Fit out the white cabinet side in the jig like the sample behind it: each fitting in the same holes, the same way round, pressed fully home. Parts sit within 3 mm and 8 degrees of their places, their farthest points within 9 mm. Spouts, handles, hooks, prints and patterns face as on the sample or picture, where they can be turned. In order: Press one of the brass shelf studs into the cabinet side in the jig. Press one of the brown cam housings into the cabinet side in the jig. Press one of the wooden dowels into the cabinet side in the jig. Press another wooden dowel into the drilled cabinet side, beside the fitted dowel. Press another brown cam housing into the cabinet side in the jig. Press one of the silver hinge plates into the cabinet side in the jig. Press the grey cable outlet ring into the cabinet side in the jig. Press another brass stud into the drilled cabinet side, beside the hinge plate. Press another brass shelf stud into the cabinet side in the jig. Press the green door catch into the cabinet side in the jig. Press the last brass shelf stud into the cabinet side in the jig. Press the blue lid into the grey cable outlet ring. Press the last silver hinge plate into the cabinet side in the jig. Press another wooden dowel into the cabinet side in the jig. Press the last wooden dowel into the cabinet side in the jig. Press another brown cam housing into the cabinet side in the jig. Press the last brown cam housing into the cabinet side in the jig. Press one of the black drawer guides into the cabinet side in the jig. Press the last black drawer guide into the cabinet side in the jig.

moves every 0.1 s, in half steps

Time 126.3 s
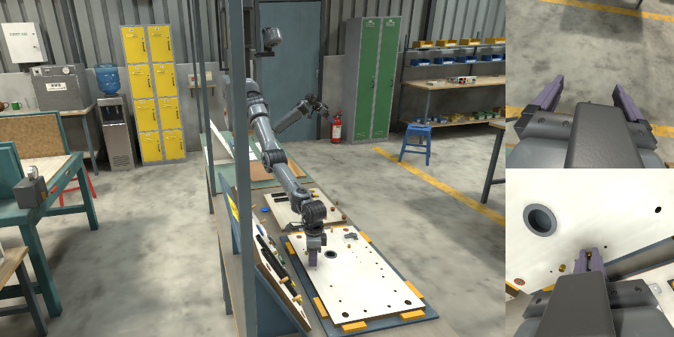C522 R547698503501600500488500401010e519628588 L630642810567572517518507402094e521656792

R500502500500500500509
hold
hold
hold
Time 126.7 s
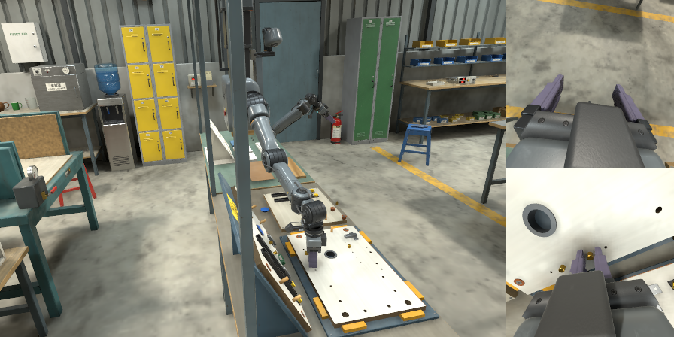C522 R547698503501600500489500401019e519627588 L630642810567572517518507402094e521656792

hold
hold
R500494500
R499486502
R497482501
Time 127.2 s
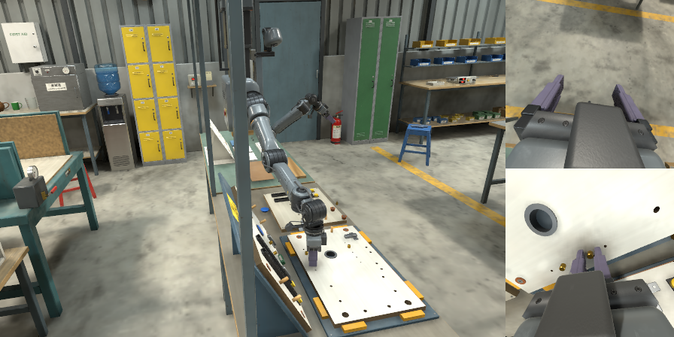C522 R547697503501600500488500401019e519628588 L630642810567572517518507402094e521656792

R497484501
hold
hold
R500500500500500500481
